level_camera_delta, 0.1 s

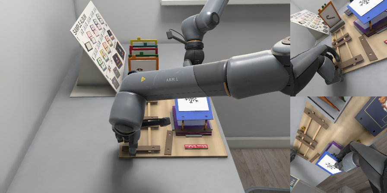R 148 478 830, -1 26 -97, 0 97 26, 0, tips 17 40 123, 24 56 124, 6 56 124, -13 42 57. L -47 559 624, 0 100 0, 20 0 -98, 11, tips 17 -27 108, 26 -66 109, 6 -44 75, -13 -41 66. Base. Camera 582, -1 53 85, 100 1 0

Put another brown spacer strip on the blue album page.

R500501496500500500501t502517493i499491496m500493497r500499500 L500500500500500500501t500501500i500500500m500500500r500500500 B500500500
